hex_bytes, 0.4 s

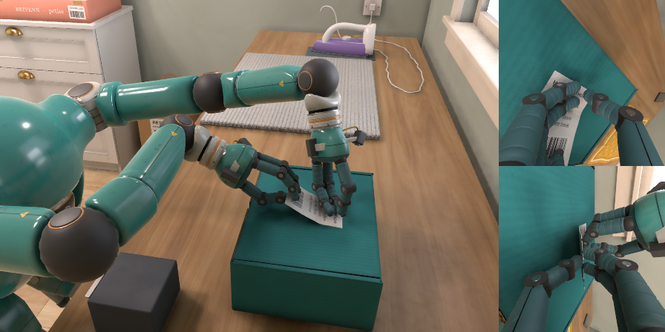R 75 470 661, 88 44 -18, 44 -90 -9, 0, tips 0 -6 145, 12 7 146, -12 7 146. L 160 485 641, 17 89 -42, 38 -46 -81, 3, tips 0 11 145, 12 -10 146, -12 -10 146. Base. Camera 1382, 0 53 85, 100 0 0

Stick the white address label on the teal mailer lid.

7FE7FA80C800800800FFE8008008008008008008008008007FC7E483F800800800F82800800800800800800800800800800800800
